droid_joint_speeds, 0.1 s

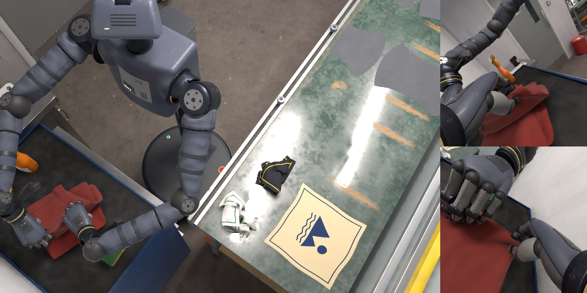R joints 76 17 -83 53 103 -56 -45, 663 -31 246, 0 0 -100, 31 95 0, 3, tips 14 42 123, 22 60 126, 4 60 126, -13 54 122, -27 53 109. L joints 53 21 -52 64 115 -80 -83, 531 13 248, -15 -46 -88, 28 83 -48, 0, tips 16 -45 121, 21 -61 127, 3 -58 126, -13 -54 122, -27 -54 109. Torso joints 848. Base. Camera 518 609 1581, -31 -22 -92, -55 84 -2

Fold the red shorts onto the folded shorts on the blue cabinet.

[-0.07, -0.29, 0.03, -0.39, -0.01, 0.03, -0.14, 1.00, 0.000, 0.000, 0.000, 0.000, 0.000, 0.000, 0.000, 0.000, 0.000, 0.000, 0.000, 0.000, 0.000, 0.000, 0.000, -0.05, 0.00, 0.08, -0.30, 0.09, -0.16, -0.30, 1.00, 0.000, 0.000, 0.000, 0.000, 0.000, 0.000, 0.000, 0.000, 0.000, 0.000, 0.000, 0.000, 0.000, 0.000, 0.000, 0.000, 0.000, 0.000, 0.00]
